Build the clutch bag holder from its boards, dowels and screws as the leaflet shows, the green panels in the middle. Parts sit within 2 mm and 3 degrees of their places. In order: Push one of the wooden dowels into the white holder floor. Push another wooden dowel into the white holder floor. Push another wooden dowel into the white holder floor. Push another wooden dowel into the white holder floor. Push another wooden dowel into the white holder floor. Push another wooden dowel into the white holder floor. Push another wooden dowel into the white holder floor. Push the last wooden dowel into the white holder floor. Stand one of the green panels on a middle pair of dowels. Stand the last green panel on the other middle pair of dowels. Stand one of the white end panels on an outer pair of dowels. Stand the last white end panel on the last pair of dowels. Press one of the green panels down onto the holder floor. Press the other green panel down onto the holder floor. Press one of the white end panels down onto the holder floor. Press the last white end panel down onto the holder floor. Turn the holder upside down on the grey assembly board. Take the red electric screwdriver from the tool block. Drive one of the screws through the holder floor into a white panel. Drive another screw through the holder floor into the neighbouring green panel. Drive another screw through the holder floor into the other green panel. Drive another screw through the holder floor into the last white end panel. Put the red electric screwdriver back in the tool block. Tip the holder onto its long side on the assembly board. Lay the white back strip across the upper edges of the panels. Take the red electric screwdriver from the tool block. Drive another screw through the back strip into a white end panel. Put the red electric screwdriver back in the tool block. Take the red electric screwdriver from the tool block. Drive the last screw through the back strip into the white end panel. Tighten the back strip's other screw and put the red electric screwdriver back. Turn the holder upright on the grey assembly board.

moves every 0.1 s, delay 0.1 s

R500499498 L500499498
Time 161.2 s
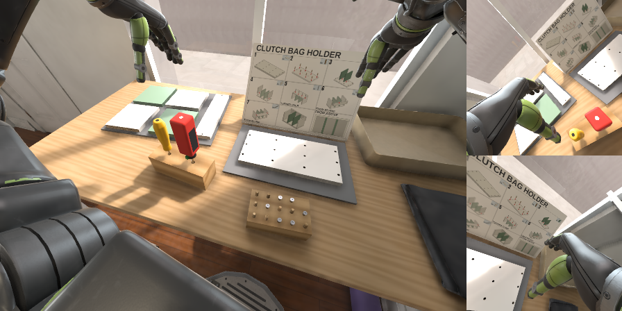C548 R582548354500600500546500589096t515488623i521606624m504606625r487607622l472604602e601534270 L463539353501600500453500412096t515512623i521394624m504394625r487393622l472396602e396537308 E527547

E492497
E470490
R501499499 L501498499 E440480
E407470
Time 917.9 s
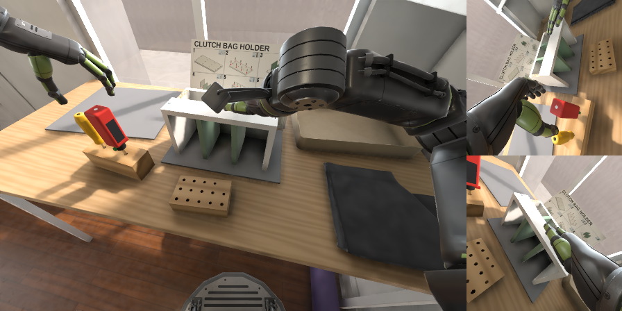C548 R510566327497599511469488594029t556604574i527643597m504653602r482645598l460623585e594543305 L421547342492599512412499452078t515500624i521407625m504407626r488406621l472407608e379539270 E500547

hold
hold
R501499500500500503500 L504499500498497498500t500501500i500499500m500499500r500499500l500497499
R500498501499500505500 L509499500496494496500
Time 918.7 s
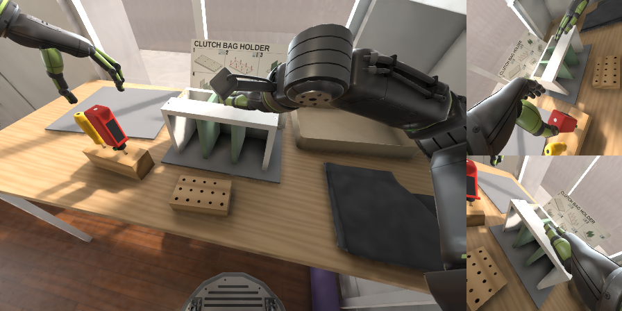C548 R508564330483598508472487595029t556604574i527643597m504653602r482645598l460623585e596547304 L430547342504600500421503438079t515501624i521406625m503406625r488405621l472404607e380537272 E500547

R495496507498502510500 L531501499491489490500
R494496507498502510500 L531501500492489491500
R494496507498501510500 L531501499492489491500
R495496507498501510500 L531501499492489490500
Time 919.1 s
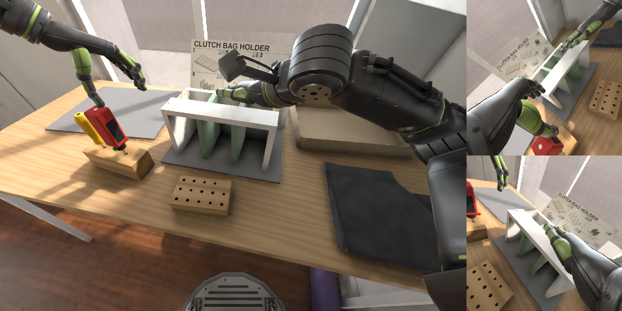C548 R504563333469595505476487596029t556604574i527643597m504653602r482645598l460623585e597551304 L444548341519598488434504425079t515501624i521406625m503406625r488405621l472404607e382537275 E500547

R495496507498501510500 L529501499492489490500
R496496506498501510500 L525501499492489491500
R497498504498501508500 L517501499493491493500
R499498502499501506500 L510500499495493495500e500498499
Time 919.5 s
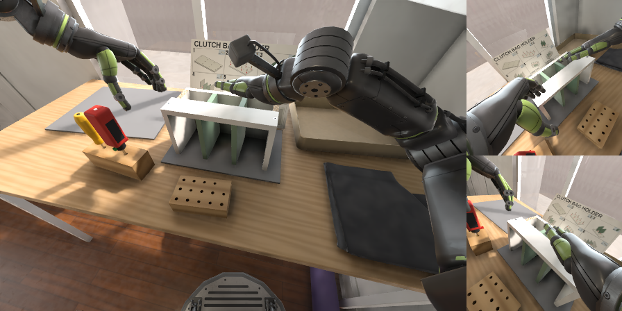C548 R502562336456590503479487597029t556604574i527643597m504653602r482645598l460623585e598556303 L455549341534592481447502416079t515501624i521406625m503406625r488405621l472404607e383538277 E500547

L505499499498496497500
R501499498500500501500
hold
hold
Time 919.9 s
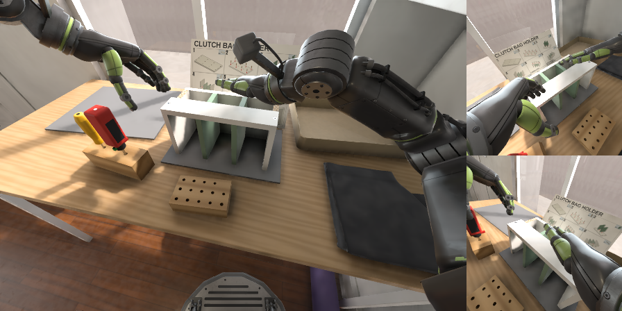C548 R501561336453588503480487597029t556604574i527643597m504653602r482645598l460623585e598557303 L456549341537591480450502414079t515501624i521406625m503406625r488405621l472404607e383537277 E500547

hold
B500504496
B501512490
B502521483
B502529476
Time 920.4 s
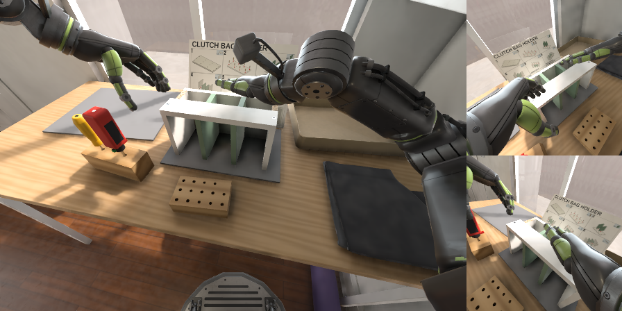C548 R501561336453588503480486597029t556604574i527643597m504653602r482645598l460623585e597557303 L456548341537591480450501414079t515501624i521406625m503406625r488405621l472404607e381537277 E500547

B503536470
R498499499500500500500 B504543464
B505548459
B506553455
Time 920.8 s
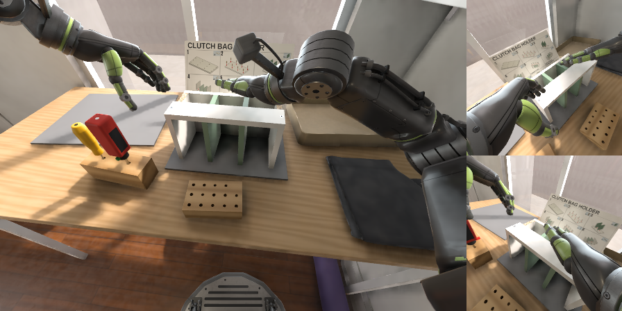C548 R501562336453588503480487597029t556604574i527643597m504653602r482645598l460623585e599557305 L456548341537591480450502414079t515501624i521406625m503406625r488405621l472404607e384537275 E500547

B506557452
B507560449
B507562448
B507563447
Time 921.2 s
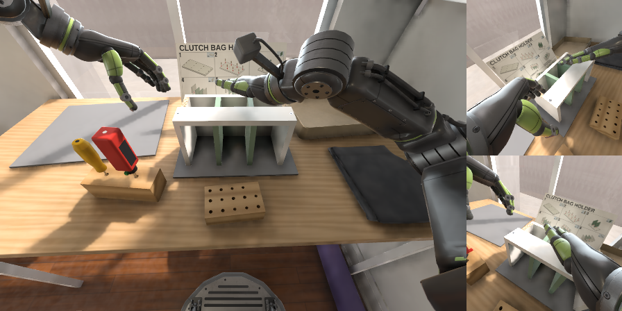C548 R501561336453588503480487597029t556604574i527643597m504653602r482645598l460623585e600557305 L456548341537591480450502414079t515501624i521406625m503406625r488405621l472404607e385537274 E500547

B507562448
B507560450
B506556452
B505552455
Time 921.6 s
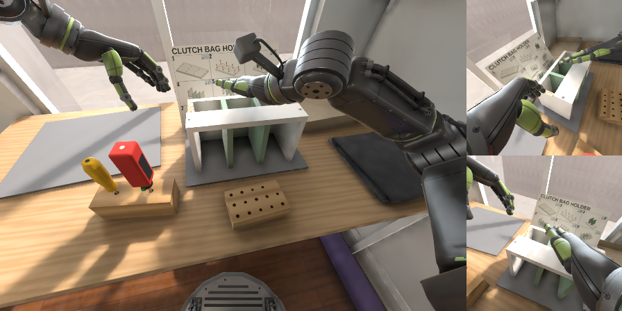C548 R502562336453588503480487597029t556604574i527643597m504653602r482645598l460623585e601557305 L456549341537591480450502414079t515501624i521406625m503406625r488405621l472404607e385537275 E500547

B505548460
B504542465
B503535470
B502527477
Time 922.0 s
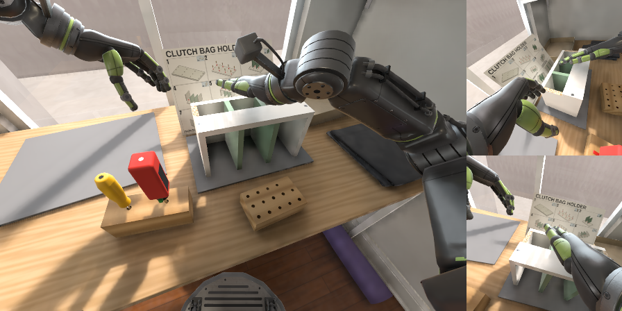C548 R502562336453588503480487597029t556604574i527643597m504653602r482645598l460623585e600557303 L457549341537591480450502414079t515501624i521406625m503406625r488405621l472404607e384537277 E500547

B502519484
B501511491
hold
hold
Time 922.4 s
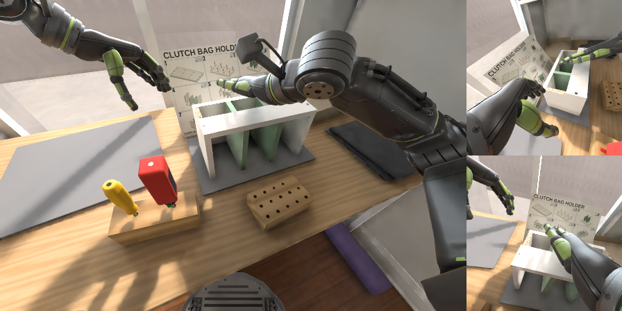C548 R502562336453588503480487597029t556604574i527643597m504653602r482645598l460623585e600557302 L457549341537591480450502414079t515501624i521406625m503406625r488405621l472404607e384537277 E500547

hold
hold
hold
hold
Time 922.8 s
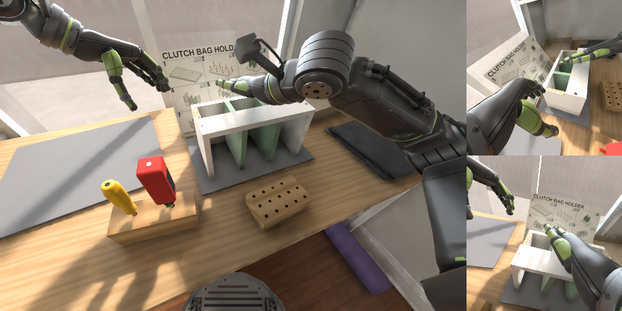C548 R501562336453588503480487597029t556604574i527643597m504653602r482645598l460623585e598557303 L456548341537591480450502414079t515501624i521406625m503406625r488405621l472404607e383537277 E500547

hold
hold
R506495501499501504500 L501497499497496496500
R513492504499502508500 L499495500493491492500
R525491510498502512500 L498497502490486488500
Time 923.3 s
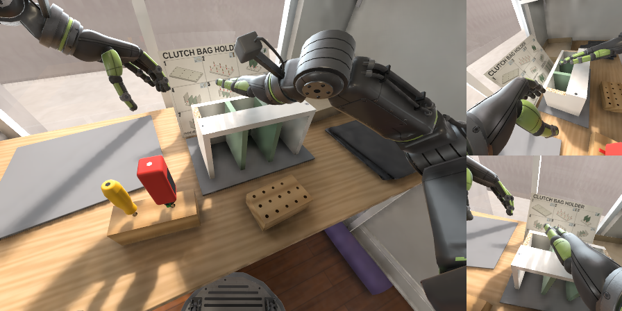C548 R503560337450586502482487597029t556604574i527643597m504653602r482645598l460623585e601558301 L456548341541588479453501412079t515501624i521406625m503406625r488405621l472404607e382538276 E500547

R536492515497502515500 L499500502487483485500
R544493518496502517500 L500503501485481484500
R547494519496502517500 L499506501485481484500
R548495519497503517500 L499508500485481484500
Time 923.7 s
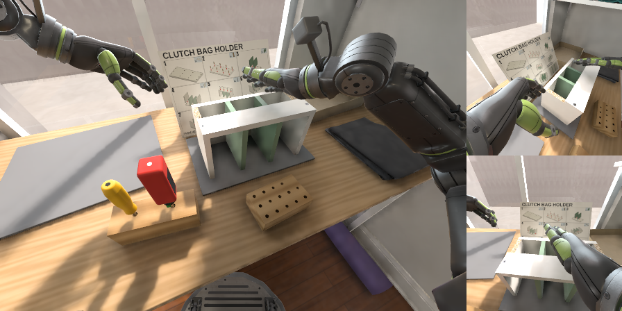C548 R515557343434575500487488598029t556604574i527643597m504653602r482645598l460623585e612564292 L456548342562574476474491404079t515501624i521406625m503406625r488405621l472404607e380540273 E500547

R548496518497503517500 L499510499485481484500
R547497517496502517500 L500512497486481484500
R545498516496502517500 L501513496486481484500
R543500515496502517500 L502515496485482484500
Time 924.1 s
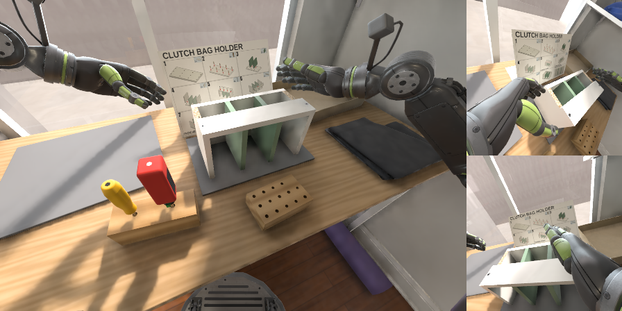C548 R538555352415553499494491599029t556604574i527643597m504653602r482645598l460623585e624572275 L457552342586548485500470405079t515501624i521406625m503406625r488405621l472404607e375546264 E500547

R541503513496502517500 L503516495485482484500
R538507511496502517500e506512482 L504518494485481484500
R533510509496502517500 L506520493485481484500
R525516506496502517500 L508524493485481484500
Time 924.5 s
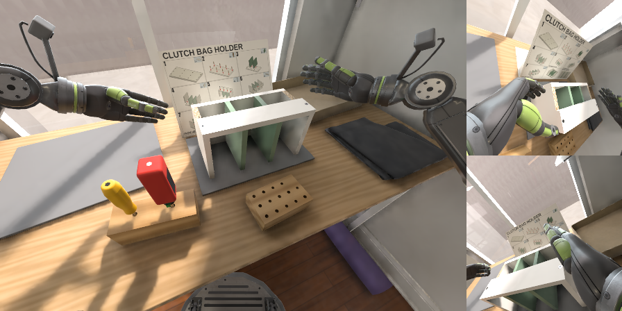C548 R553556357405532500498495600029t556604574i527643597m504653602r482645598l460623585e626576269 L458558342596527500514450415079t515501624i521406625m503406625r488405621l472404607e372549259 E500547

R516525502496501517500 L511527495485482485500
R502535497496501515500 L514529497487484487500
R491543494497501513500 L516532499489487489500e502501508
R488545494499500508500 L514535501492492492500e504502514
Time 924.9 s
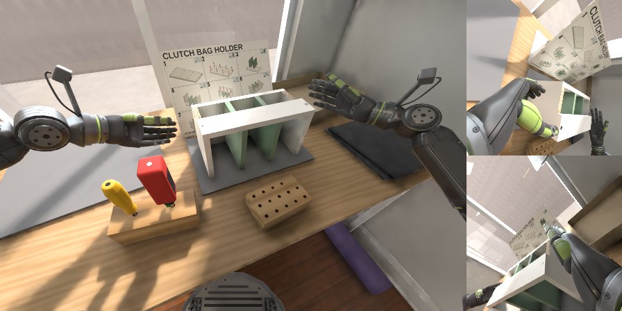C548 R560568359400506501501502600029t556604574i527643597m504653602r482645598l460623585e623590262 L464572341597506524521427435079t515501624i521406625m503406625r488405621l472404607e372551258 E500547

R491542495501500504500 L512535503495496496500e504506516
R495533497 L509531502497499499500e504507514
R497524498501500500500 L506523501498500500500e504505511
R498512498 L503511500
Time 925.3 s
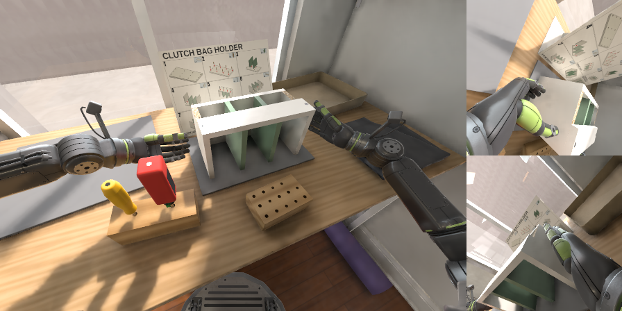C548 R557585357400500502502501600029t556604574i527643597m504653602r482645598l460623585e618600258 L469586342596503529520422441079t515501624i521406625m503406625r488405621l472404607e374554263 E500547

R499503499501500500500 L501503499
hold
hold
hold
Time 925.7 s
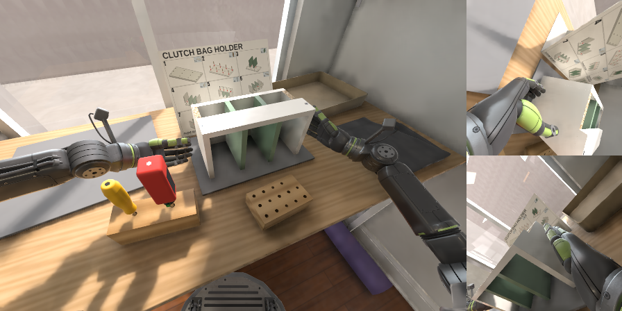C548 R556587357400500502502500600029t556604574i527643597m504653602r482645598l460623585e617601258 L469588343596503529520421442079t515501624i521406625m503406625r488405621l472404607e374554264 E500547

hold
L499499500
L498499500
hold
L499499500
hold
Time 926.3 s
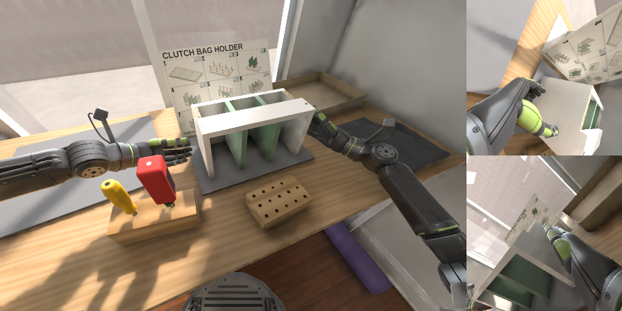C548 R556587357400500502502500600029t556604574i527643597m504653602r482645598l460623585e617601258 L469587343596503529520421442079t515501624i521406625m503406625r488405621l472404607e374554264 E500547

hold
R492499496 L506499505500501500500
R483500494500501500500 L511499510500502500500
R480501494500502500500 L512500510
